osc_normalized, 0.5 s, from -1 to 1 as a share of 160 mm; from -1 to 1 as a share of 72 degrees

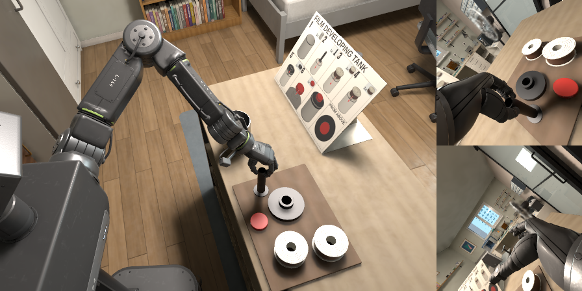R 550 -130 286, 27 95 14, 96 -27 -1, 81, tips 13 -10 103, 18 89 104, 3 90 105, -11 90 102, -24 88 86. L 508 259 120, 0 0 -100, -98 18 0, 18, tips 13 -23 104, 20 -52 106, 5 -55 105, -8 -34 53, -17 -33 47. Base. Camera 446 -227 887, -7 61 -79, 100 -2 -10

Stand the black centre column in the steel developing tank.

[0.000, 0.000, 0.000, 0.000, 0.000, 0.000, -1.00, 0.000, 0.000, 0.000, 0.000, 0.000, 0.000, 0.000, 0.000, 0.000, 0.000, 0.000, 0.000, 0.000, 0.000, 0.000, -0.018, 0.057, 0.449, -0.001, 0.001, 0.049, 0.92, 0.000, 0.000, 0.000, 0.000, 0.000, 0.000, 0.000, 0.000, 0.000, 0.001, 0.001, -0.019, -0.003, 0.000, -0.013, 0.000, 0.000, 0.000]
